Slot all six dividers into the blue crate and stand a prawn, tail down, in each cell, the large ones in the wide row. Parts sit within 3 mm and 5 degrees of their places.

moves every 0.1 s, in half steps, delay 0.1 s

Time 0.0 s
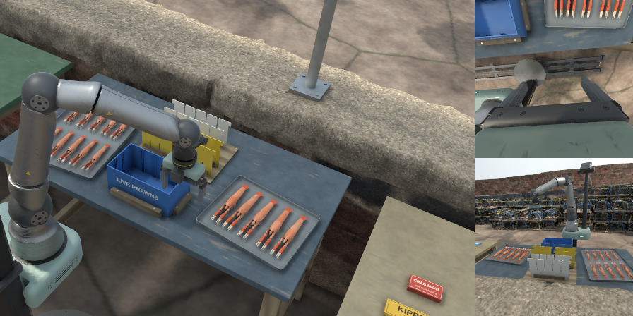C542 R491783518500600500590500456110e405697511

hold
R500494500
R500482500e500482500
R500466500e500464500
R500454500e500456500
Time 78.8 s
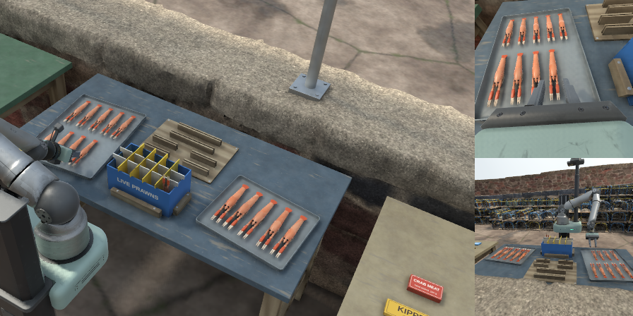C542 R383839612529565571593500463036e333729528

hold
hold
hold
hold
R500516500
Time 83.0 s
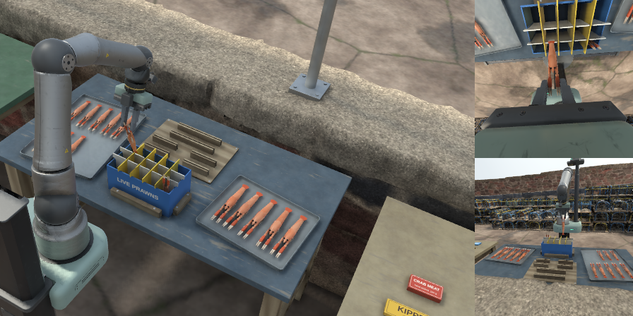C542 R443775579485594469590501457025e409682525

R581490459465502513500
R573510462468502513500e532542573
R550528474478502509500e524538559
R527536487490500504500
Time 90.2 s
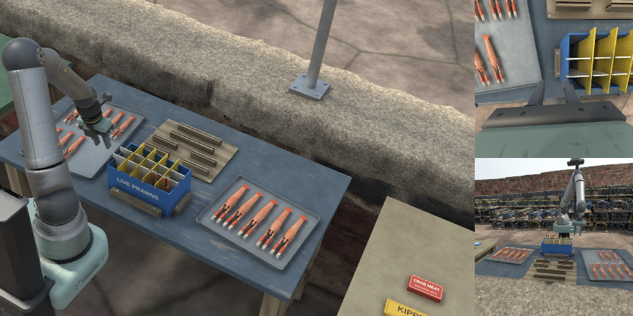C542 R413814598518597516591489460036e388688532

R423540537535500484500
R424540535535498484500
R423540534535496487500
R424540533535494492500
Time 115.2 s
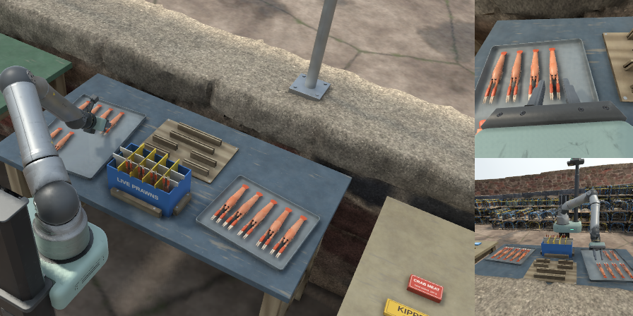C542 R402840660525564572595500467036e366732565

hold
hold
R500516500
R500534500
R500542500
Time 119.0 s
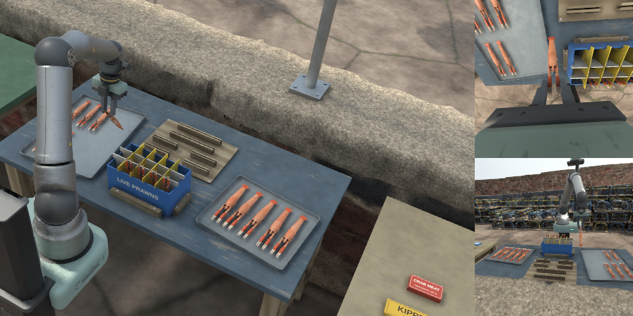C542 R418789613492599485591502459025e404691543

R524454432464504515500
R526456427464504515500
R526464427465502516500
R526474430468502513500
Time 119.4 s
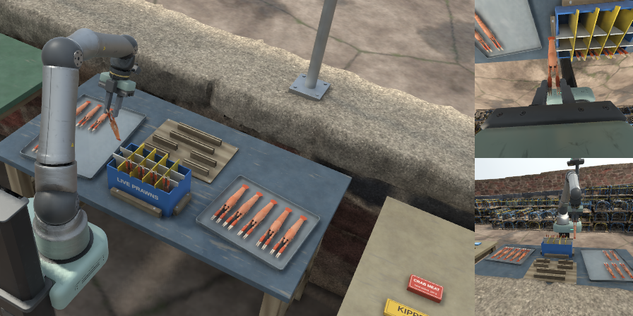C542 R424779598480590461590501457025e409690542

R522496449478502509500
R514516466487500504500
R507520484493500502500
R501512496
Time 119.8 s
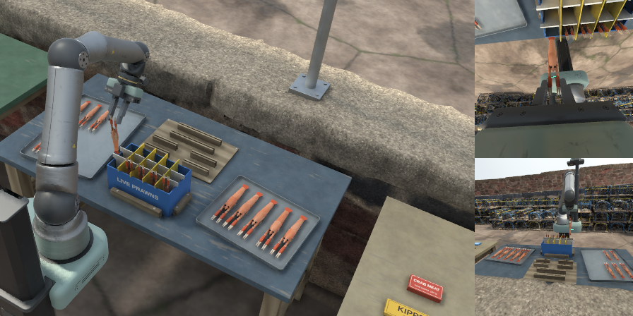C542 R428777586474580446590500456025e412691542

hold
hold
hold
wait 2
R501524501
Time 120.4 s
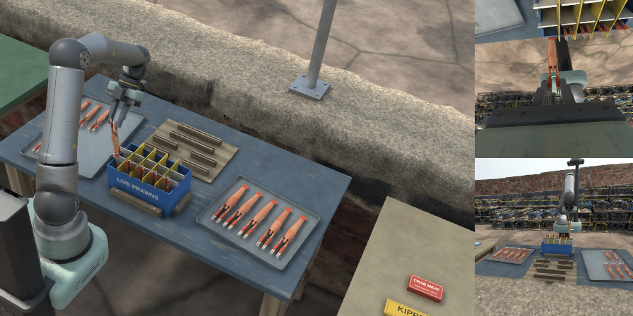C542 R428779585473579445590500456025e412691543

R503548503e495518526
R501570504497500503500
R500582503494500503500
R503590503
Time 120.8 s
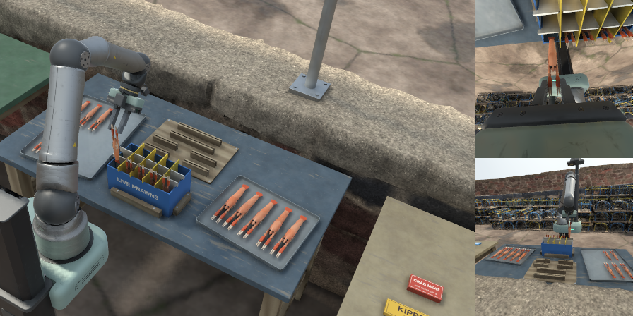C542 R428788586473579445590500456025e412695548

R503592503
R501584501
R500572500
R500550500
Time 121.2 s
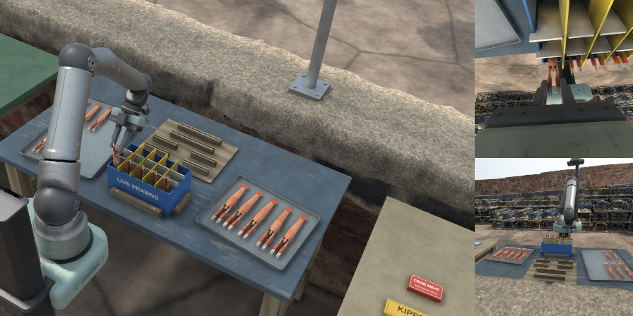C542 R429808586472577443590500456025e414704558

R500530500
R500516500
R500508500
R500504500
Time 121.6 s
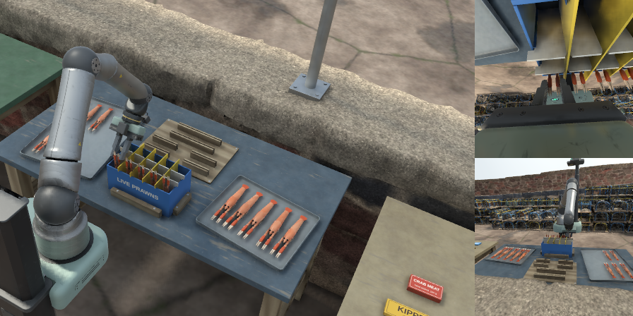C542 R429816586472578443590500456025e414708562

hold
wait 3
R500502500500500500511
hold
hold
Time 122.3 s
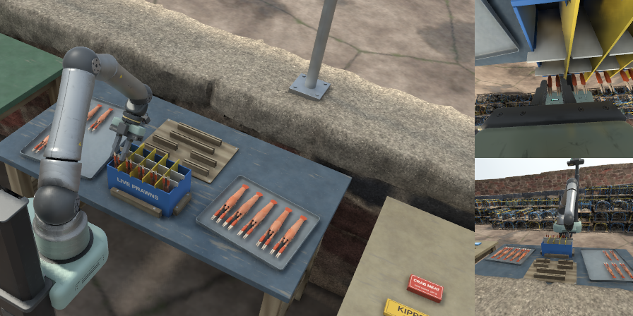C542 R429816586472577443590500456036e414708562

hold
hold
hold
hold
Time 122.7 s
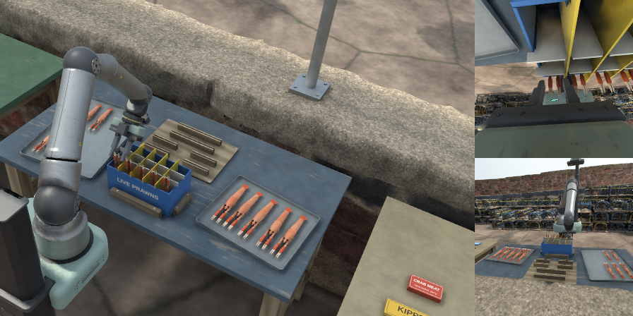C542 R429817586472577443590500456036e414708562

hold
hold
hold
hold
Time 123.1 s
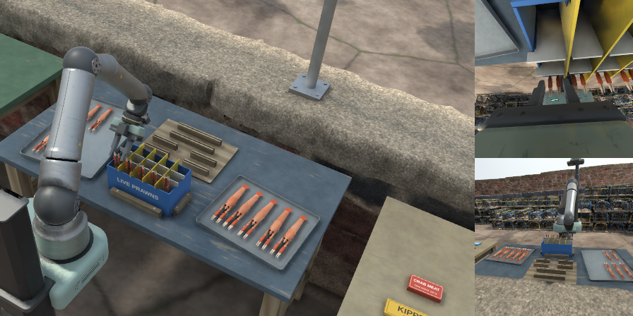C542 R429817586472577443590500456036e414708562

hold
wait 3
R503474508
R506448517
R506430520506500497500
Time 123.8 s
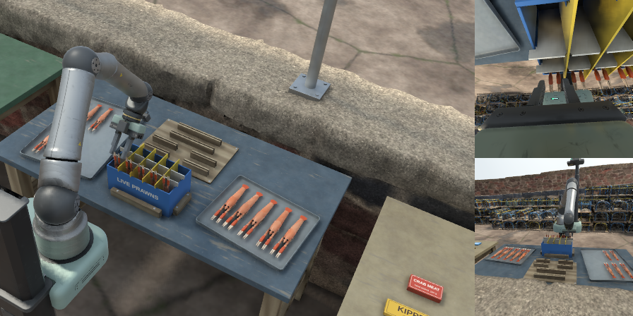C542 R429813588472578443590500456036e414708561

R500424523513500496500
R479430527523498494500
R461448532531498488500e465448441
R443474534535498487500e459456444
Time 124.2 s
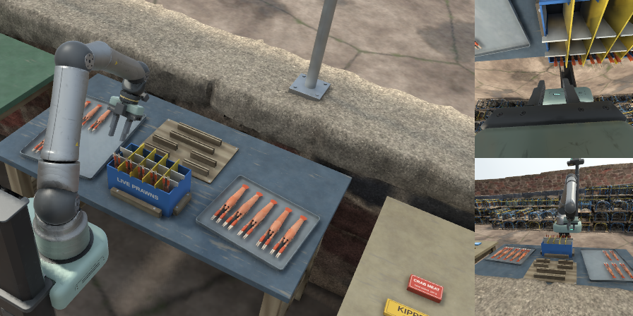C542 R427798593476585454590502456036e412699552

R433496535537498488500e462464450
R430514535535500489500
R428524531535500489500
R430530530538498489500
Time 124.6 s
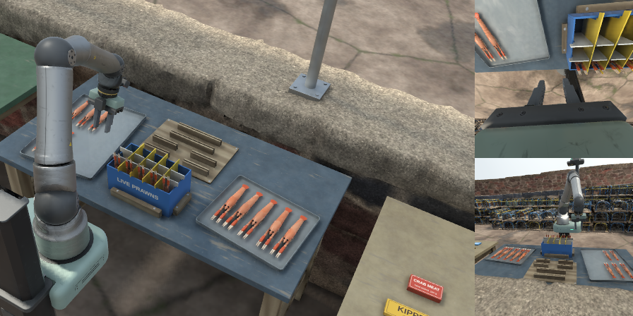C542 R412798601485597479591505458036e404691542

R433534530538498489500
R434538528537498491500
R435540527537498491500
R437542525538498489500
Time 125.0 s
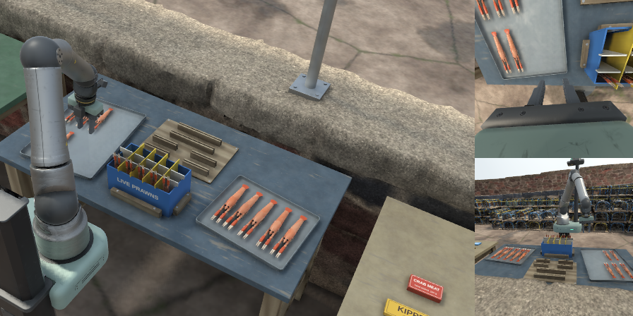C542 R397806607493600506592509461036e398688536

R437544525537496488500
R438546527537496488500
R440546525537496488500
R441546524537496488500
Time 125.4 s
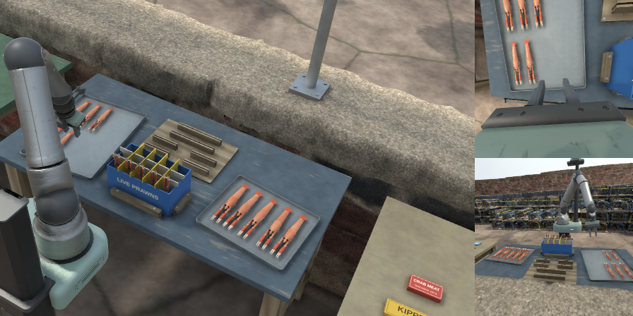C542 R383815613501594533594511466036e387690535

R442548522538498487500
R444548521536498485500
R445548519534498482500
R451548519532504478500
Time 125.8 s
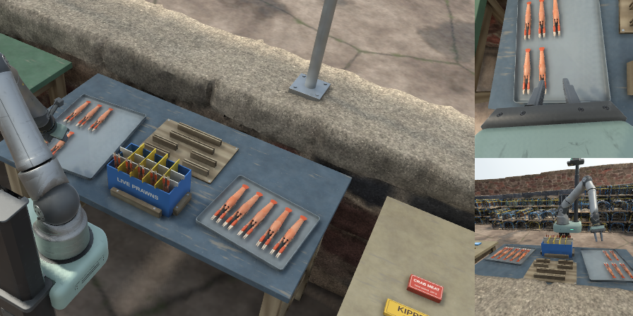C542 R371826617509582557595509472036e363700535

R455548518531506477500
R459546513524506481500
R470542510517506488500
R483530506510504493500
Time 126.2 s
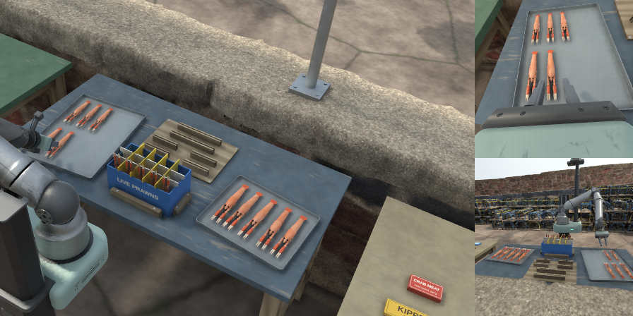C542 R361836620522567571595501469036e332726523

R493518502
R499508501
hold
hold
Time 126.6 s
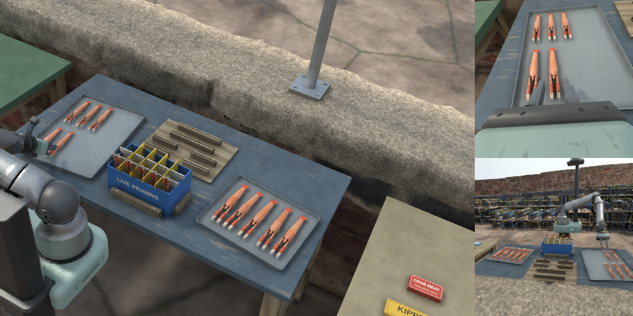C542 R359840621525564573595500468036e325737519

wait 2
R500516500
R500534500e499520518
R500542500e498526520
R500538500e495528511
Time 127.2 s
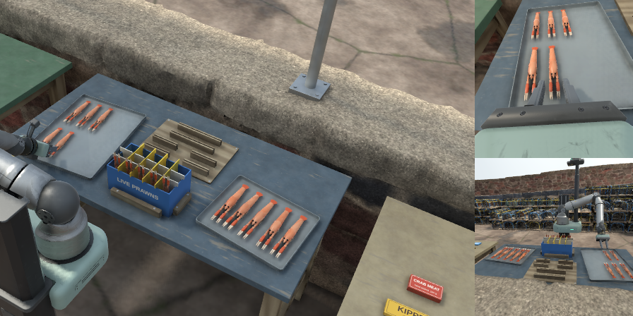C542 R360843621525564573595500468036e325739521

R500528500500498500500e496520507
R500516500e499508504
R500506500e500502503
Re500498500
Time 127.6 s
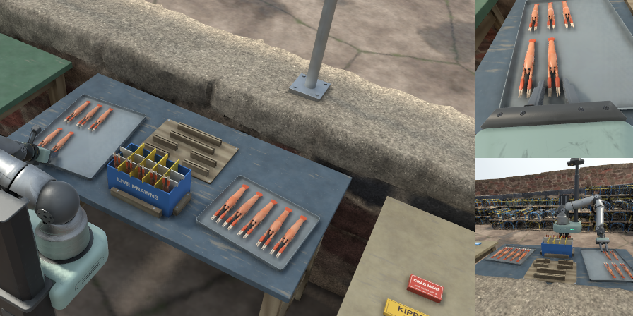C542 R360850621524564573595500468036e324744523

hold
R500500500500500500495
hold
R500500500500500500495
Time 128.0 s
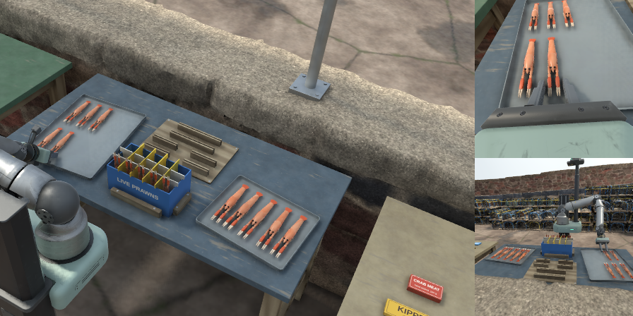C542 R360850621524564573595500468031e324744523

hold
R500500500500500500495
hold
hold
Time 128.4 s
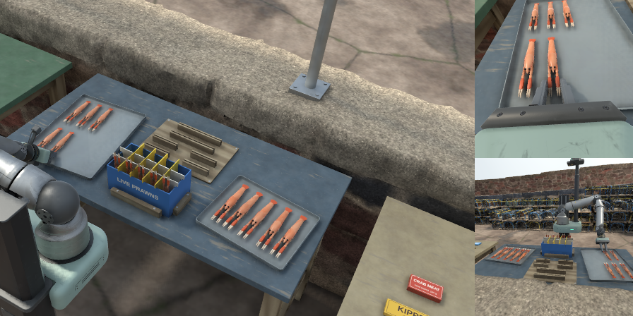C542 R360850621524564573595500468025e324744523

R500500500500500500505
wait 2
R504476499
R510450496
R525428491
R544418486497502500500
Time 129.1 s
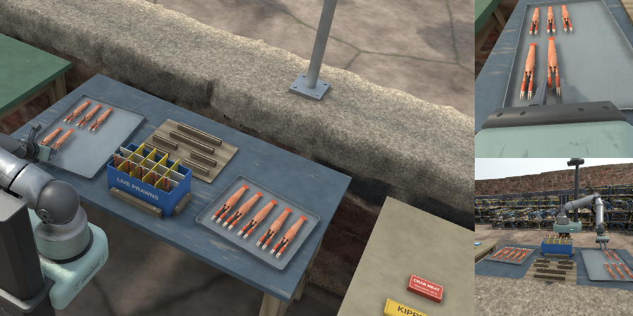C542 R361844621524564573595500469025e326738522

R558420481487502504500
R566426475480502509500
R572432472473502510500
R573434470469502512500
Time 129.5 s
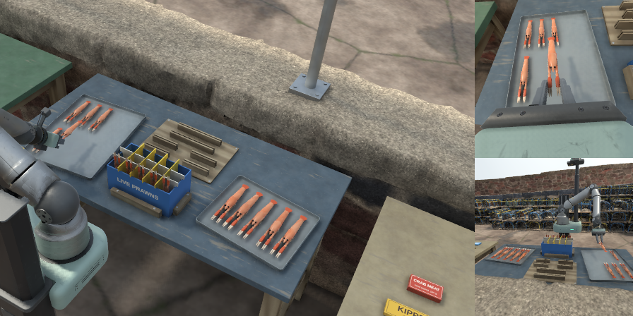C542 R372827616522571567595501468025e341714525

R576438470468504513500
R577440469468504513500
R576442467469502512500
R579444467469502512500
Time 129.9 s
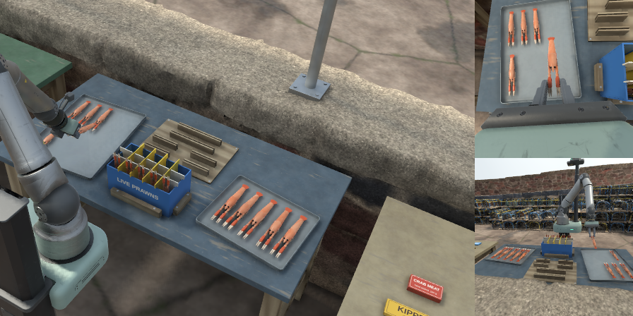C542 R389813610516586548594502465025e369692526

R581446467468504513500
R583446466468504513500
R583448466468502513500
R581450465468502513500
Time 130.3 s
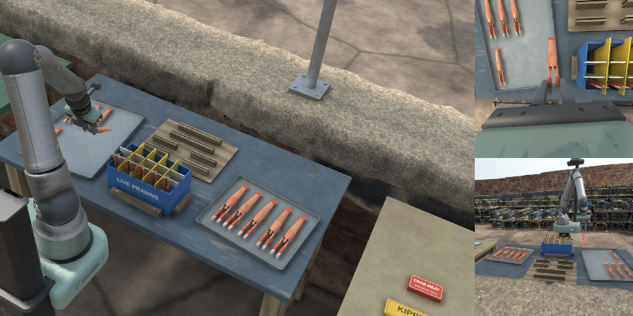C542 R407801602507596526593503463025e391682522

R583450466468504513500
R584452464469504512500e523504517
R586454466468502511500
R584454464466502512500
